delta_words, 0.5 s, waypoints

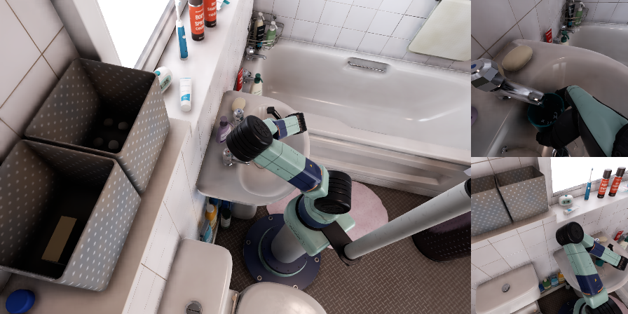R 162 1102 718, -61 77 -20, 14 35 93, 55, tips 16 10 124, 21 78 125, 3 81 126, -13 80 121, -27 74 109. Camera 1880, 5 88 48, 100 -5 0

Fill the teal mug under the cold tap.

R right 46 up 12 near 19 tipaway 1 close 15t500533494i499482497m500487498r500497500l500500500
